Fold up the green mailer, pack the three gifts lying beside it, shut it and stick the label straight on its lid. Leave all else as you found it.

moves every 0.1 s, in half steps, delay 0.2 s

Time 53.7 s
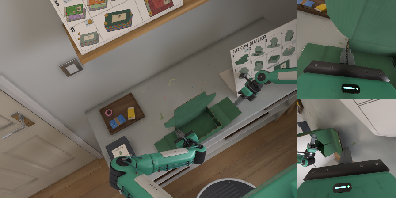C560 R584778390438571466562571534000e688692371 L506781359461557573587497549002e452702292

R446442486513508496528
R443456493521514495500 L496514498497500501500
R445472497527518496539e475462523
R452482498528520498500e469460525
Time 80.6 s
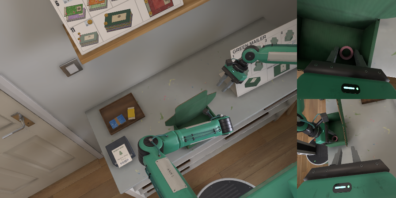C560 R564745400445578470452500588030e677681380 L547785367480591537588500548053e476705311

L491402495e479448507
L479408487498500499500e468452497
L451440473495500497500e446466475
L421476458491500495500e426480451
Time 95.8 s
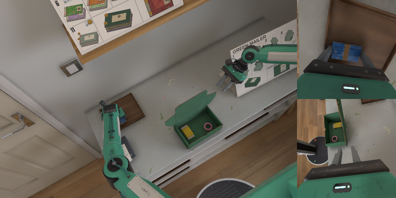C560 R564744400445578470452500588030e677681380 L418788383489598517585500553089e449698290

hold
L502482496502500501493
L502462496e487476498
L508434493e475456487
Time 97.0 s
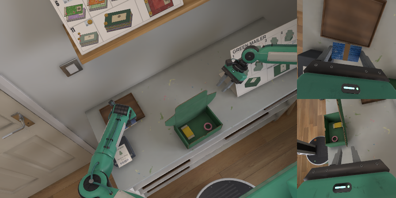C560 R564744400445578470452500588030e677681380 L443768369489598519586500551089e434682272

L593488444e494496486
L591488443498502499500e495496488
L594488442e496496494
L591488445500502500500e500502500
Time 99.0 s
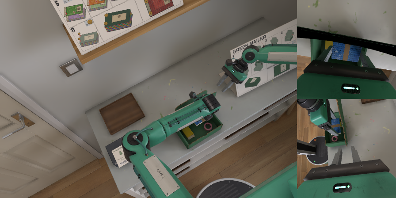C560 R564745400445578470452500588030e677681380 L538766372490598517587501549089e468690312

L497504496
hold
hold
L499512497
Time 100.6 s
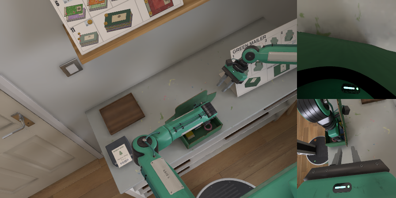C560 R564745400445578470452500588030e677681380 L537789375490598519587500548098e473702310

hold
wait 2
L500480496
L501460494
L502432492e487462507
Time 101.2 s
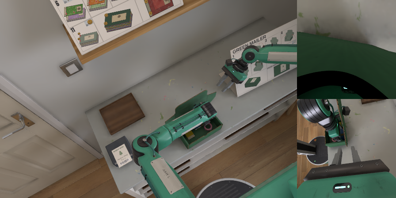C560 R564745400445578470452500588030e677681380 L537788374490598518587500548098e472702310

L504408488500500500496e481450506
L497396483e475446501
L484402474500500500493e466448492
L456430458500500500493e447458471
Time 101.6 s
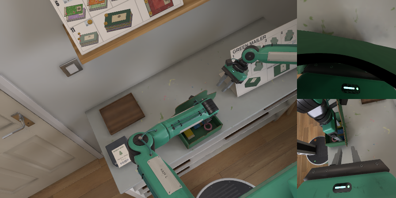C560 R564745400445578470452500588030e677681380 L537772373490598519588500548094e468692311

L429460442501500503493e430472449
L414474434502500501493e423478434
L414480432502500501493e426478429
L414482434502500501493
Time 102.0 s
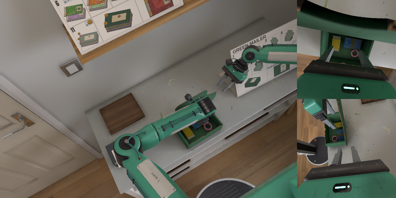C560 R564745400445578470452500588030e677681380 L526759363489597520588500548080e453684300

L416482435504502502493
L419482443505510503493
L425482453506518501493e446476412
L440484472508526497493
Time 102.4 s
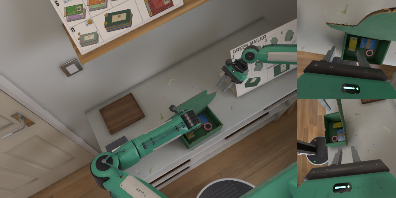C560 R564745400445578470452500588030e677681380 L508755349489597523588499547066e438680281

L459488488510532498493
L475490501510534498493
L483490507511536496493
L487492512511536496493
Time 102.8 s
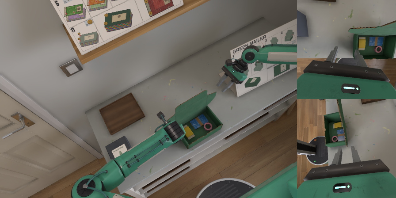C560 R564744400445578470452500588030e677681380 L496752344495595531596496527052e431676266

L490492511511534496493
L492492512511534496493e493490479
L492492512511536496493e494486481
L492492512511536496492
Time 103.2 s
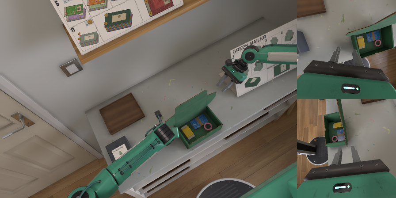C560 R564745400445578470452500588030e677681380 L493751347507592538600492499038e428675259

L492492512511536496500
L492492512511536496500
L491490509511534496500
L491490509511534496500
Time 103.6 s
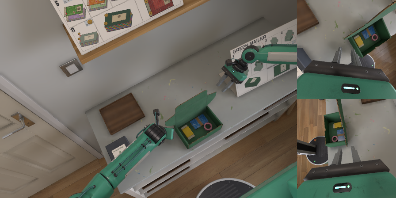C560 R564744400445578470452500588030e677681380 L491749350521589541595491471030e427673254

L493492510511536496500
L493492510510536498500
L493492510510536498500
L493492510511538496500
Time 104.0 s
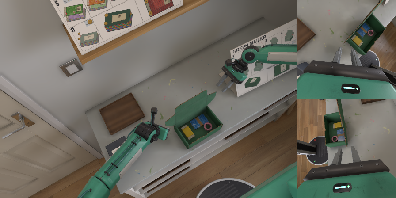C560 R564744400445578470452500588030e677681380 L489748352534585541584492447030e426673252

L492492507511536496500
L492492507511536496500
L492492507511534496500e503512508
L493492505510532498500
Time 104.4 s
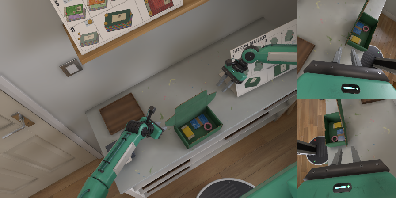C560 R564745400445578470452500588030e677681380 L487746355546581536566495425030e427677252

L495492506510526498500
L497496501505514498500
hold
hold
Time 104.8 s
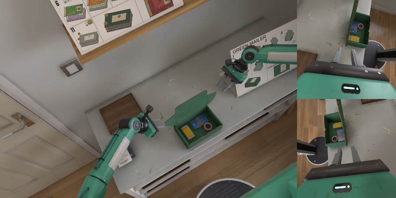C560 R564745400445578470452500588030e677681380 L486745356555578531549500413030e427679253

hold
R493510492 L507506504
R482524487 L514516507
R474538480 L521526508
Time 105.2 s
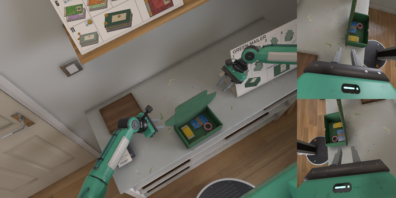C560 R563745399445578470452500588030e677681380 L486745357555578531548500413030e427679253

R471542478 L524532510
R472538479 L528534512
R480528483 L528532512
R489516490e484504505 L523528507
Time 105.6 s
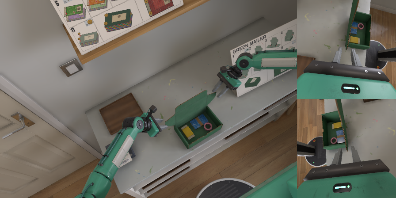C560 R557754395445578469452500588030e672686381 L491752359555577530548500413030e429683258

R498504495 L518518505
L510508503
hold
hold
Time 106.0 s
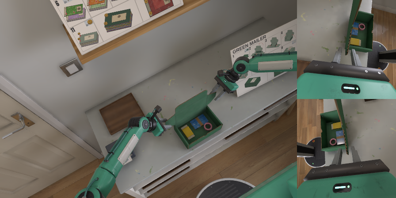C560 R556756394445578470452500588030e670686382 L495757361555578531548500413030e430686262

R501498498500500500470 L499498497500500500470
hold
hold
hold
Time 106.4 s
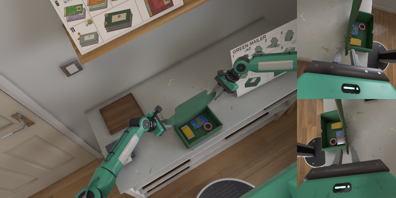C560 R556756394445578470452500588005e670686382 L495757361555578530548500413005e430686262

R501498498500502500500 L502498496500498500500
R501498494500510500500 L505498494500490500500
R503498490500520500500 L506498492500480500500e496484496
R505498487500528500500 L510498489500470500500
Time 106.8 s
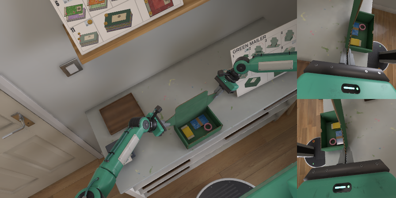C560 R556756394444578471455500589002e671686381 L495757361554578532551500414002e430685261

R504498484500534500500 L510498489499464502500
R504498484500538500500 L511498488499464502500
R504500484501538498500 L513500488499464502500
R501500485501536498500 L512500490499462502500
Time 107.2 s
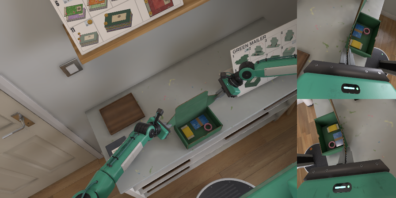C560 R557756392438577486478500598002e677683380 L497757359544578545571500429002e429680259

R501500485501536498500 L513500491497462501500
R500500482501536498500 L513500491497464501500
R498500481498536499500 L513500491499464502500
R496500482500538500500 L514500494499462502500
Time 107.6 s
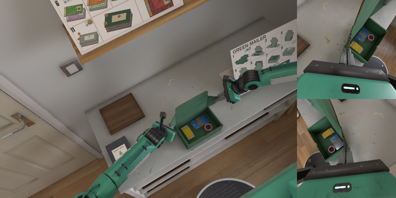C560 R557756389437578504506500600002e679682379 L499757357530578555588500452002e429683257

R495500484500536500500 L513500496500462500500
R495500484500536500500e487532500 L515500496500464500500
R494500486500536500500 L515500496500464500500
R492500485500536500500 L515500496502464501500
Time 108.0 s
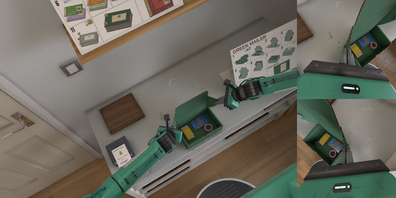C560 R557756385441578522534500594002e679689377 L502757356513578561598500479002e431692257

R492500485500536500500 L516500499502464501500
R492502485502536501500 L516502499504464502500e526536538
R492502485503536504500 L517502497504464502500
R492504485504534504500 L517502497505464503500
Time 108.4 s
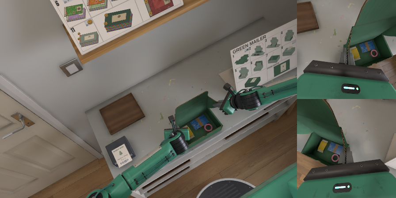C560 R555756383449577539559499580002e673697378 L505757355495577564600501507002e435701264

R492504485504534504500e457540501 L517504497508466502500
R493506483508534506500e453542499 L517506497510468503500
R493508483509532509500 L517508497513468505500
R494512481514528512500 L518512496519472507500
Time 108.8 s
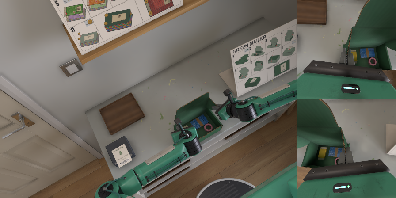C560 R554757380458572555579498561002e664706377 L508758355476573564594501534002e442710271

R497516480519524516500 L518514491522476509500
R500520482522516518500 L515518488528484512500e533540510
R503522481525510517500 L513522487529490514500e527534505
R505524482528504516500 L511524488530496515500e522532496
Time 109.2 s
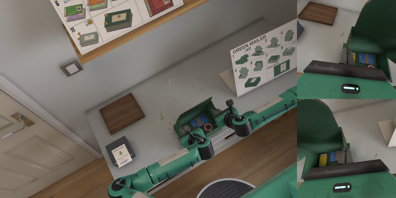C560 R553759377462557573589501546002e658718373 L511760354459558570586499551002e451720275

R505526485529500517500 L509526487529500517500e520532492
R506528488530498515500 L506526488529502519500e519528494
R506526488529498514500 L506526488529502519500e520526497
R505524489525498513500 L505524489525502517500e519522498
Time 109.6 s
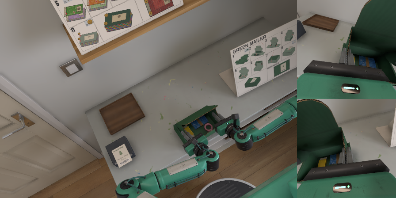C560 R554764374457532584590503544002e658726368 L513765351452533581585497552002e455727274

R505520491521498508500 L505520491520502514500e516518499
R504512493510498503500 L503512495
R501506494 L502506496501500503500
hold
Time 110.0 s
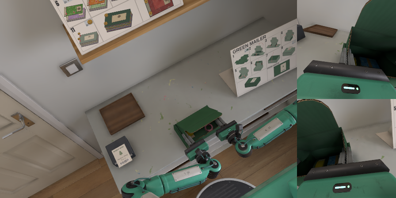C560 R555768373454515588589503546002e658730364 L514768350450515585586497551002e458730273

hold
R500502496498498499520
hold
hold
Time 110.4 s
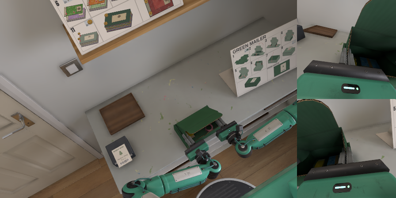C560 R555768373454514588589503546008e658731364 L514769350450514586586497551002e458731273

hold
R503498499
R507496486
R515494470e504502497
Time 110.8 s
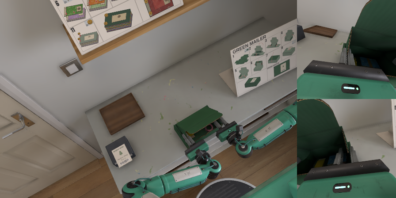C560 R555768372454515587589503546022e658730364 L514769350450514586586497551002e458731273

R530490446499500497500e509506491
R541486436500498496504e522506488
R548486464497490487500e546478503
R549488505495482479505e568440521
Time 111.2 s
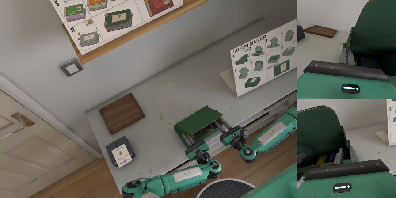C560 R561766362453517587588501547025e661732362 L514769350450514586586497551002e458731273

R547490531492478476500e576418527
R543490535491476473504e575410524
R531482536491476473500
R522476536493476474504
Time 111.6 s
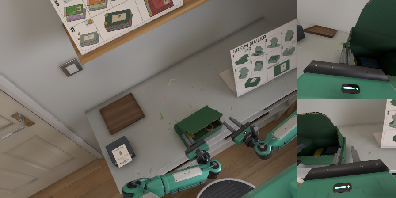C560 R571764366445530578579489560034e676716367 L514769350450514585586497551002e458731273

R511468537493476474500
R502462537491476473504
R495458536491476473500
R492456534493476474504e510420516
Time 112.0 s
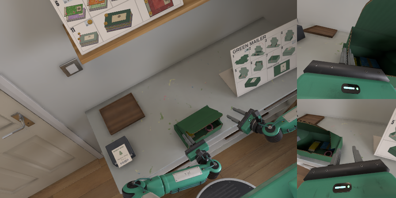C560 R574758375440546565564479574042e687698370 L514769350450514586586497551002e458731273

R487454525493476474500
R485452512491476473504
R482452500491476473500
R479450489493476474504
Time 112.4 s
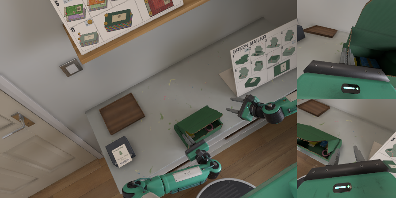C560 R572748381440562551544472586050e688681374 L514769350450514586586497551002e458731273

R477448484494478472500
R476450481492478471504e452420528 Le500500500
R474454480491476473500
R471460477491476473504
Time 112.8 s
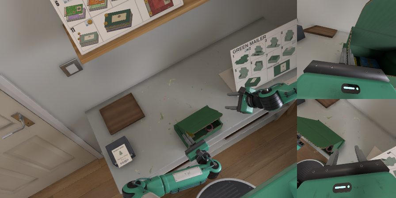C560 R567737378446576537522470593058e681665379 L514769350450514585586497551002e458731273

R467468472492478471500
R463476468492478471504
R458484463491476473500
R458490463491476473504e407452516
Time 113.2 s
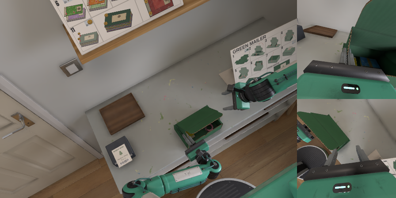C560 R560730372458588523499474597066e666651383 L514769350450514586586497551002e458731273

R456494462491476473500e400460512
R454498463493478474504e403468509
R453504469493476474500
R454510477491476473504
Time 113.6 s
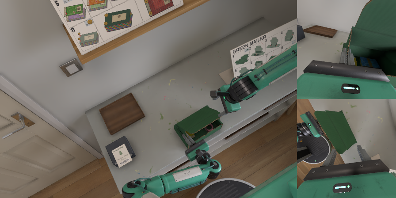C560 R550729364474596511477482596074e645642386 L514769350450514586586497551002e458731273

R451518482491478473500
R451522486492478476500
R459522488495480479500
R471516492496486485500
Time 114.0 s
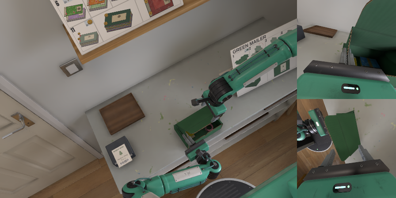C560 R539733361493600502458495591078e624642386 L514769350450514586586497550002e458731273

R487508495497492492500
R498500499499498497503
R503498499
hold
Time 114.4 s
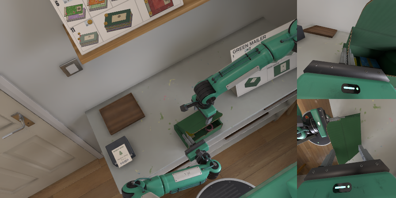C560 R535735360501600500451501587081e616645385 L514769350450514586586497550002e458731273

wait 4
R502498501
hold
hold
hold
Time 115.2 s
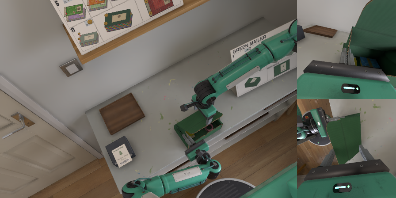C560 R535735360500600500452500588081e617645385 L514769350450514586586497550002e458731273

R504510496
R506524492e493510501
R509538487e490516502
R510546485502498501497e489524504
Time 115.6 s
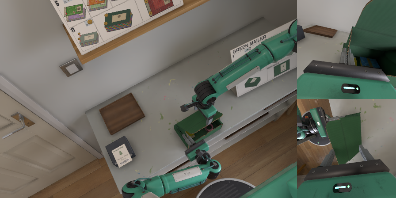C560 R535738359500600500452500588081e616646385 L514769350450514586586497550002e458731273

R508552488e491528504
R504556493502500501485
R499556497505500503500 L504500497497502496500
R496550503509500505482
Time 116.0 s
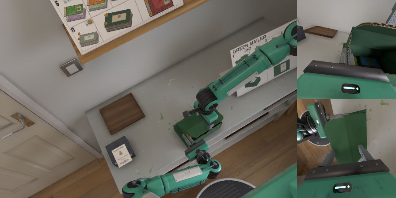C560 R537748357501600499451501587066e614651386 L514769350449514585586499551002e459731274

R495538509517500511500
R495526511524500514490
R497520510524500514500 L503496499
R499516506517502511506e487498495
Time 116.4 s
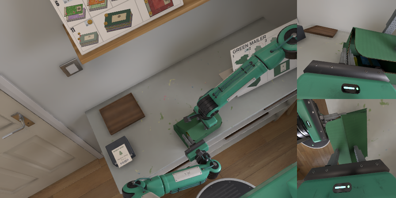C560 R536755358494599511451487586041e611653386 L514769350450515585586499551002e459731273

R501512503505502503500e490500497
R504508497494500495518
R507500490485500490500
R511496483482500491503 L502496496500500500512
